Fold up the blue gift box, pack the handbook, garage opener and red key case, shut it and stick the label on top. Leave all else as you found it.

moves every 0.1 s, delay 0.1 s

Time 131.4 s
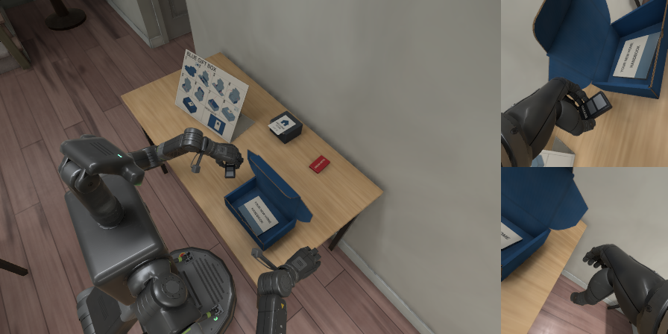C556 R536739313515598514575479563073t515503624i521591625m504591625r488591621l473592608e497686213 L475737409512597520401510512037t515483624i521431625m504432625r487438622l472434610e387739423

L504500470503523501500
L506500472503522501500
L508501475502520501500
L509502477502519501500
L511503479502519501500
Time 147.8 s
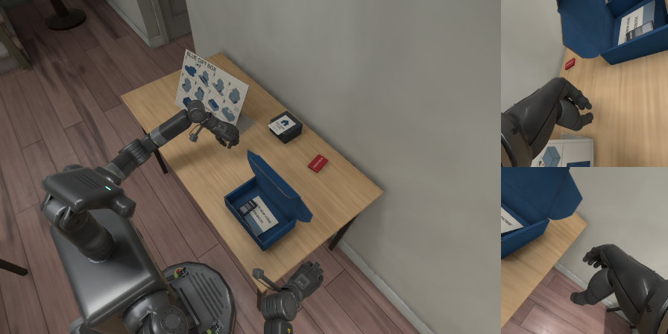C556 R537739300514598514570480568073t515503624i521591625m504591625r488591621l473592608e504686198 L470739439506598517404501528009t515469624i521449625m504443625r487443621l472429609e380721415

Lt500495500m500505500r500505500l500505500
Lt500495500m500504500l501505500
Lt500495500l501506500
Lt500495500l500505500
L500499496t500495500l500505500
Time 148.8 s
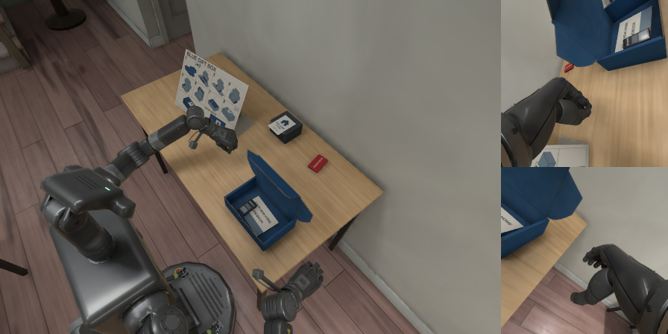C556 R536739300514598514571480568073t515503624i521591625m504591625r488591621l473592608e503686198 L472739427508598519403503525000t515458624i521449626m504451625r487449621l472447609e377726412

L506503438501495497500
L509503440502495497500t500498499i500503499m500499500
L514503441502495496500t500498499i500501500
L519502443502495496500
L525501445501495496500t501496499m500501500
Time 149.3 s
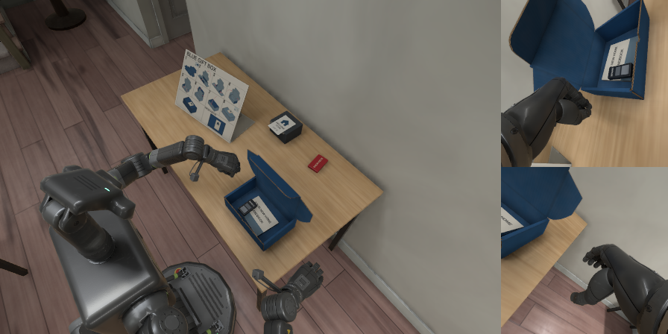C556 R536739300514598515571480568073t515503624i521591625m504591625r488591621l473592608e503686198 L476741401511597522402507517000t514460624i521450626m504450625r487449621l472447609e380733406

L530500447501495497500i499502499m500501500
L533500449502495497500
L534500450502495497500t501496499i499503499
L535501451502495496500
L537502452502495497500e544499472
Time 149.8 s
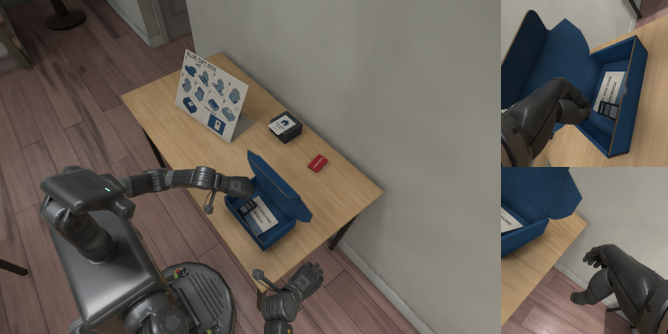C556 R537739300514598515571480568073t515503624i521591625m504591625r488591621l473592608e504686198 L491741374514595526401512509000t515459624i521449626m504450625r487449621l472447609e402740394

L536507459501496498500e539495478
L532515471499498501500e529495481
L525527484495499505500t501497499i500503499e516501484
L514535494493500508500
L505537499492500509500
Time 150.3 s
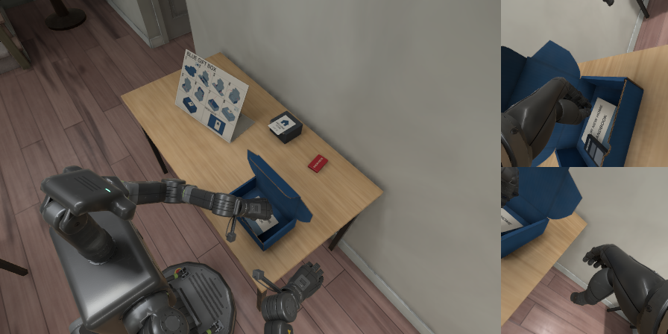C556 R537739300514598515571480568073t515503624i521591625m504591625r488591621l473592608e504686198 L508747357512596527401512503000t515459624i521449626m504450625r487449621l472447609e418739383

L500530502494500507500
L499520502496500504500
L499511501498500502500
L499506501499500501500
hold
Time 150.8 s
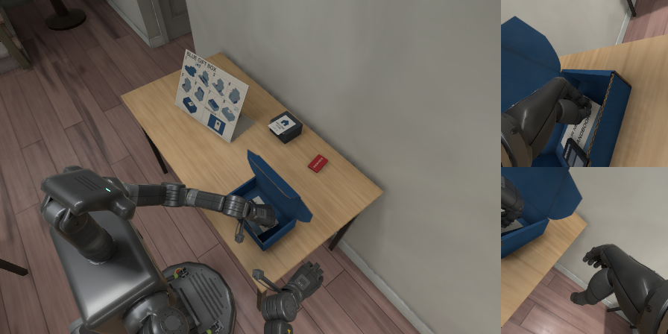C556 R537739300514598515570479568073t515503624i521591625m504591625r488591621l473592608e504686198 L509761357502598518400501502000t515459624i521449626m504450625r487449621l472447609e417741380

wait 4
L499500501
hold
hold
Lt500499499i500500499m500498500r500498501l500498501
Lt500515502i501484503m500489502r499484503l497488502
Lt500536502i502463502m498462502r499463502l497470501
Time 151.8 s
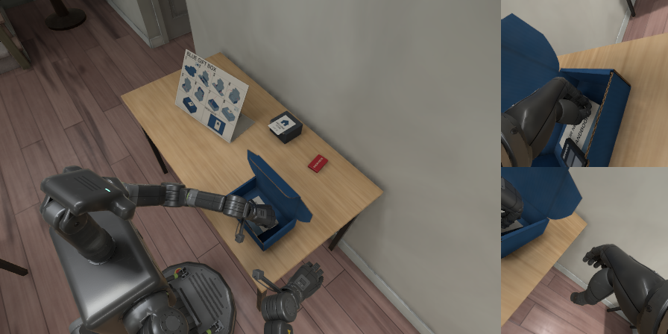C556 R537739300514598515571479568073t515503624i521591625m504591625r488591621l473592608e504686198 L509761357502598518400501502000t514459624i521448626m504449625r487448622l472445610e417742380

Lt500543500i501456500m500460501r499462500l500460496
Lt501532498i501461497r501474498
Li498481496m501483497r501486498
Li498494498r501492498l502494497
Li499500500
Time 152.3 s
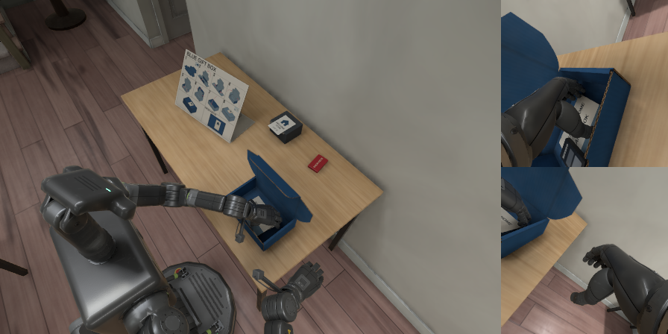C556 R537739300514598515571480568073t515503624i521591625m504591625r488591621l473592608e504686198 L509762357501598518400501502085t515503624i522401625m504405626r487405623l471404607e417742380

hold
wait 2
L499498501
L499496501
L499493501500500499500
L499487500502500497500
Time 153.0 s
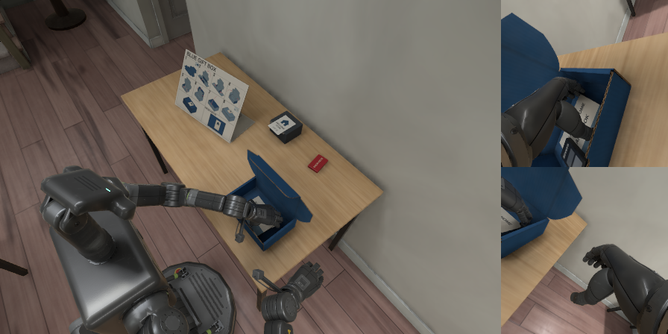C556 R537739300514598515571480568073t515503624i521591625m504591625r488591621l473592608e504686198 L509761357502598518400501502088t515505624i521402625m504402625r487402621l473404607e417741380

L498476499504500494500
L494465499506500492500
L488457501508500490500
L480460509507499491500
L471473523503497494500
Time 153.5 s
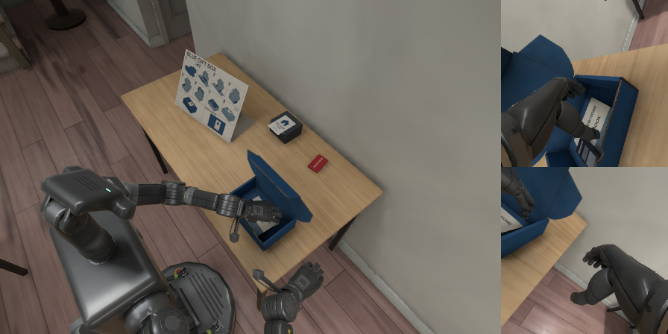C556 R537739300514598515571480568073t515503624i521591625m504591625r488591621l473592608e504686198 L507748357512596525401511503088t515505624i521402625m504402625r487402621l473404607e418740382

L464486536499495497500
L463495545497493498500
L464498547496493499500e457500525
L465500549495492499500e455498525
L466499549495491498500e453496522
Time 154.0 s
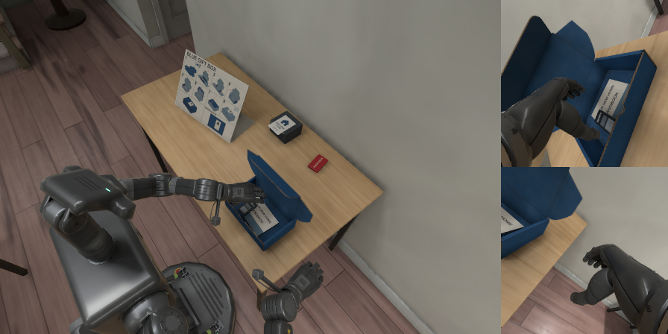C556 R536739300514598515570479568073t515503624i521591625m504591625r488591621l473592608e504686198 L491741373516595526402518495088t515505624i521402625m504402625r487402621l473404607e402741393

L466500549495491498500
L467499549496492498500
L471500549496492499500
L477499550496491499500
L487498552495491498500
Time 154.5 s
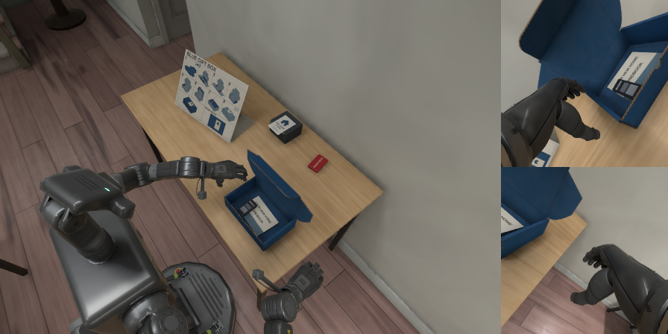C556 R536739300514598515570479568073t515503624i521591625m504591625r488591621l473592608e503686198 L474741399516597520405520478088t515505624i521402625m504402625r487402621l473404607e375737403

L496498553495492498500
L506497555496492498500
L514497555496491498500
L518496556496491498500
L519496556496491498500
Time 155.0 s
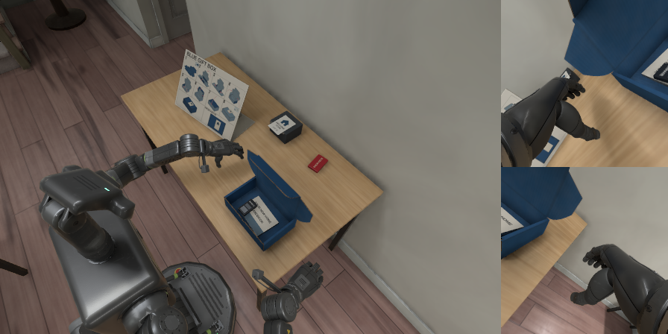C556 R536739300515598515571479568073t515503624i521591625m504591625r488591621l473592608e503686198 L474740422516597516409521464088t515505624i521402625m504402625r487402621l473404607e374733406

L519496555496492498500
L518497550496492498500
L513497538498494498500
L509498524499496499500
L504498511
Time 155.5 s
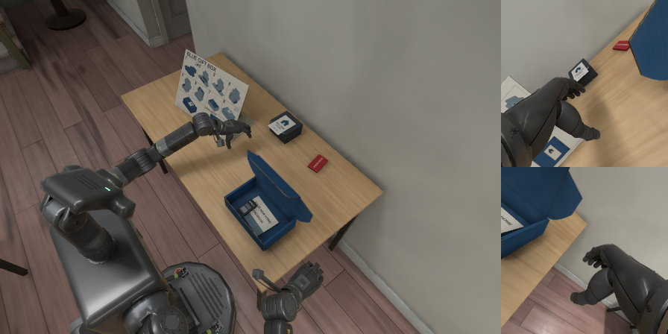C556 R537739300514598514571480568073t515503624i521591625m504591625r488591621l473592608e503686198 L483739448518598511416520450088t515505624i521402625m504402625r487402621l473404607e386728410

hold
hold
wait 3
L499499499
hold
hold
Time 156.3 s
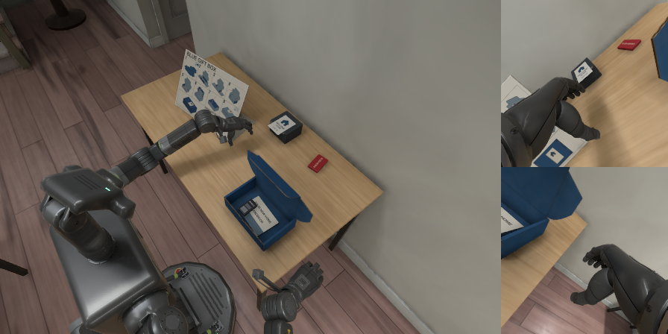C556 R537739300514598515571480568073t515503624i521591625m504591625r488591621l473592608e503686198 L484739450517598511416521450088t515505624i521402625m504402625r487402621l473404607e387727410

hold
B501501498
B504504490
B509509477
B514515462
B519520449
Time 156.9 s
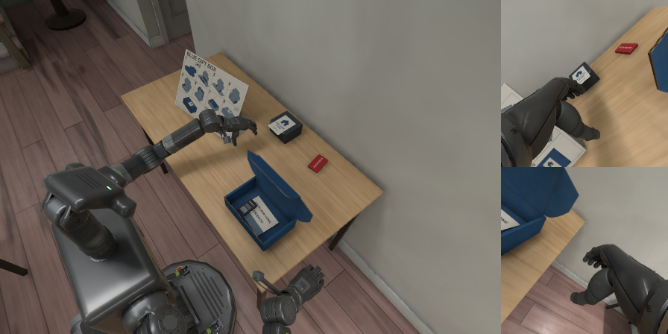C556 R537739296515598514575479563073t515503624i521591625m504591625r488591621l473592608e498686197 L493738449518598510413521455088t515505624i521402625m504402625r487402621l473404607e394727416

B523523439
L501501502 B526526433
B528528427
B529529423
B529528424
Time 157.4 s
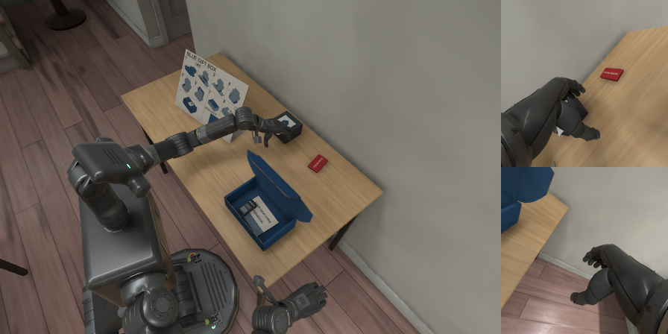C556 R537738285518598510587479545073t515503624i521591625m504591625r488591621l473592608e479686196 L529739443520598505405521475088t515505624i521402625m504402625r487402621l473404607e420727431

B529527427
B526524435
B522522443
B517518452
B513513465
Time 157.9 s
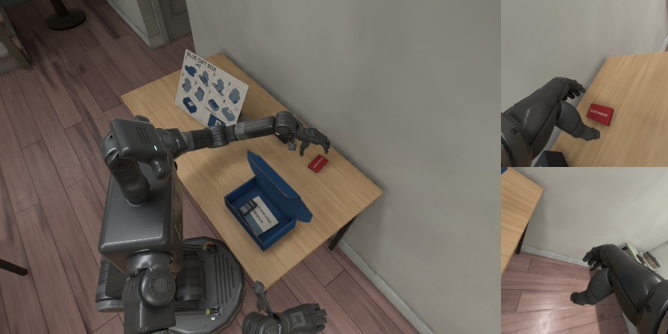C556 R535739272520598505595480523073t515503624i521591625m504591625r488591621l473592608e456686200 L565739428520598500402520499088t515505624i521402625m504402625r487402621l473404607e458727442

B508508479
hold
hold
L498498499
hold
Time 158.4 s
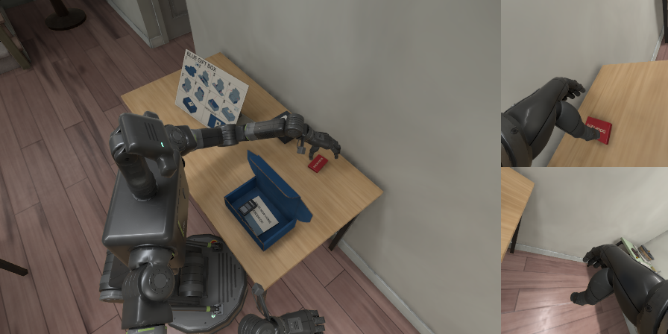C556 R533739269520598504596479518073t515503624i521591625m504591625r488591621l473592608e449685202 L572739423520598499402520504088t515505624i521402625m504402625r487402621l473404607e469727444

hold
hold
hold
hold
L499501502500503501500
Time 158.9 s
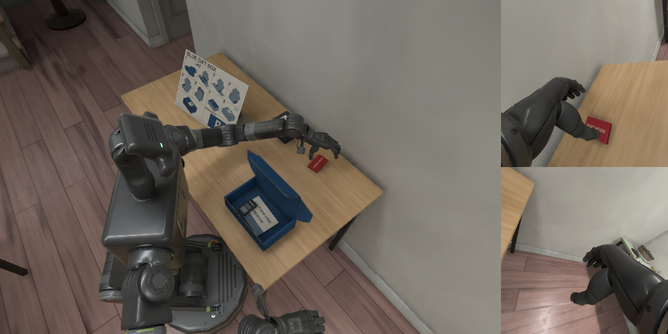C556 R533739269520598504596480518073t515503624i521591625m504591625r488591621l473592608e450686202 L572739423520598499402520504088t515505624i521402625m504402625r487402621l473404607e469727444

L499503504501506502500
L500507507501511503500
L500510508502515504500
L500512511502518505500
L500511511502519505500
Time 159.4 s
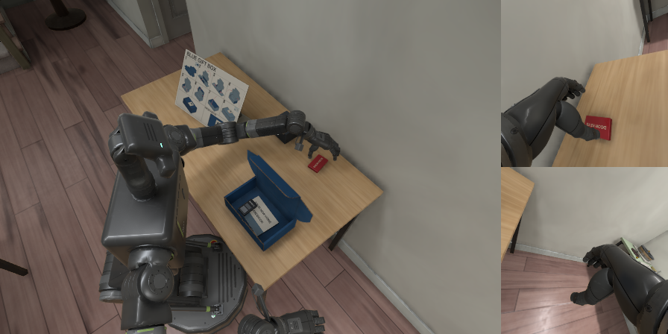C556 R533739269520598504596480518073t515503624i521591625m504591625r488591621l473592608e450686202 L572742426515599499403515521088t515505624i521402625m504402625r487402621l473404607e469725445

L500512511502519505500
L500512510502519505500
L500514511502521505500
L500515512502522505500
L500516510502519504500
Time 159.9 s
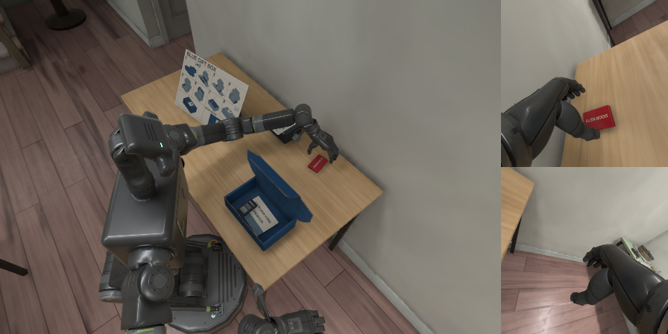C556 R533739269520598504596480518073t515503624i521591625m504591625r488591621l473592608e450686202 L572750432505600498417505556088t515505624i521402625m504402625r487402621l473404607e476719445

L499516507501514504500
L499515504501508502500
L499513502
L499509501
L499503501500500500500
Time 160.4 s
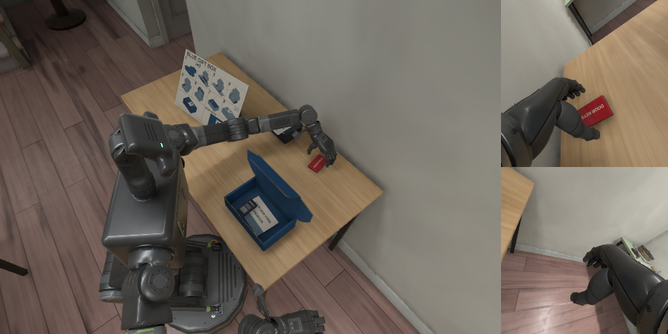C556 R533739269520598504596480518073t515503624i521591625m504591625r488591621l473592608e450686202 L571757434501600499425501566088t515505624i521402625m504402625r487402621l473404607e479717443

hold
hold
hold
L499506500500499500500t500493500i500506500m500506500r500506500l500505502
L499513500
L499520501500499500500t500494500i500506500r500506500l500506502
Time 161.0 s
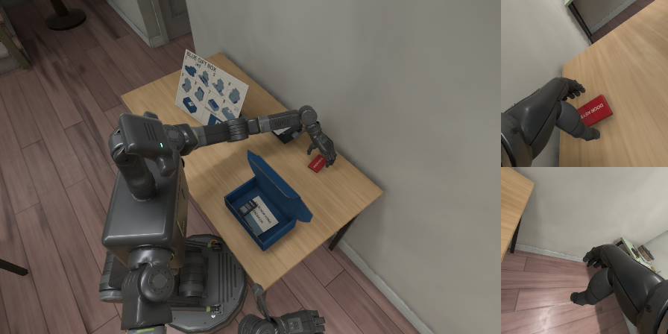C556 R533739269520598504596480518073t515503624i521591625m504591625r488591621l473592608e450686202 L571758434501600499425502566085t515503624i521403625m504403625r487403621l473405607e479717442

L499520501500499500500t499494500i500506500m500505500r500506500l499505501
L499514501t499494500i500506500m500505500r500506500l499503500
Lt500494500i500506500m500505500r500505500l499500499
Lt500495500i500506500m500505500r500505500l499498498
L499499500t500495500i500506500m500505500r500505500l499497498
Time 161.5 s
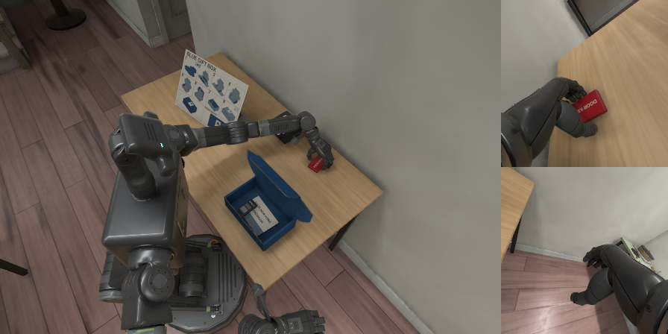C556 R533739269520598504596480518073t515503624i521591625m504591625r488591621l473592608e450686202 L571766434501600499424501565065t515493624i521414625m504412625r487413621l473417611e479720441

Lt500495500i500505500m500505500r500505500
Lt500495500i500505500m500505500r500505500l500503499
Lt500495500i500505500m500505500r500505500l500505500
Lt500501500i500501500m500505500r500505500l500506500
Li500499500m500505500r500499500l500506500
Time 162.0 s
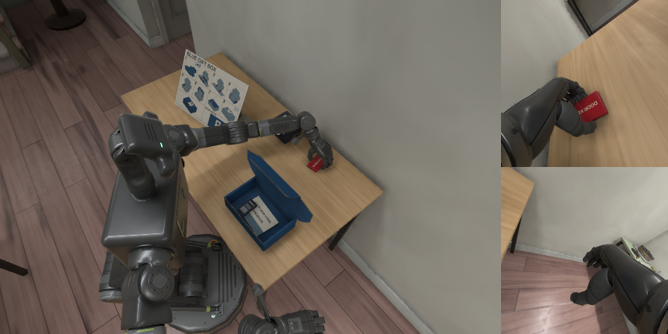C556 R533739269520598504596480518073t515503624i521591625m504591625r488591621l473592608e450686202 L571766434501600499424501565053t515488624i521421625m504420625r487420621l473418609e479720441

Lt500494500i500502500m501500500r500501500l500504500
Lt500485499i500507500m500501500r500502500
Lt501477497i500511499m500502499
Lm500505499
Lt501478496i499512498m500507498r500503500l500502500
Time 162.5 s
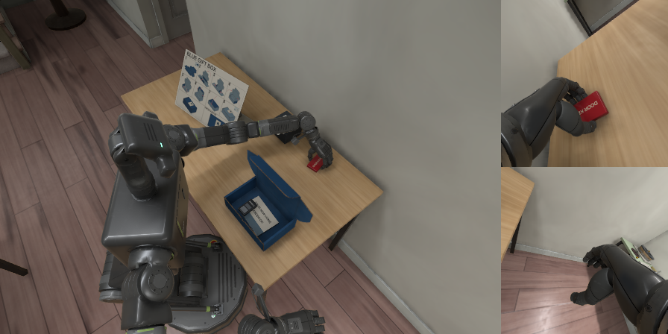C556 R533739269520598504596480518073t515503624i521591625m504591625r488591621l473592608e450686202 L571766434501600499424501565051t515487624i521422626m504421625r487421622l472424609e479720441

Lm500507499
hold
Li500512498r501504499
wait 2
L500495500
L500490500
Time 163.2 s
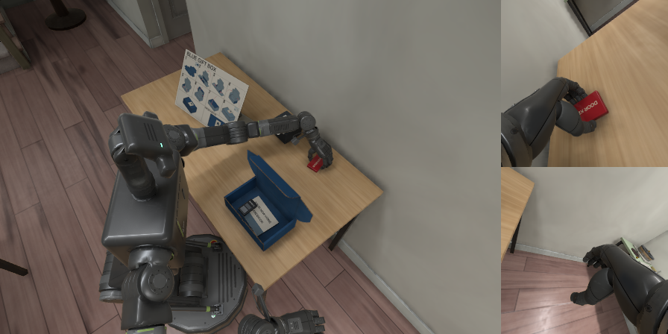C556 R533739269520598504596480518073t515503624i521591625m504591625r488591621l473592608e450686202 L571766434501600499424501565050t516486624i521422625m503421625r488421621l472426609e479720441

L499477500
L496466499t499479497r500503500
L486457492
L474457483
L465461477
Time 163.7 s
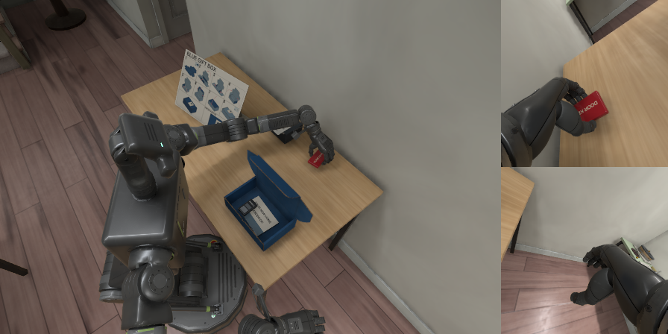C556 R533739269520598504596480518073t515503624i521591625m504591625r488591621l473592608e450686202 L568752432501600499424501565050t515487624i521422625m504421625r487421622l472426609e475718446

L463466475
L468474479
L477481485
L488490493
hold
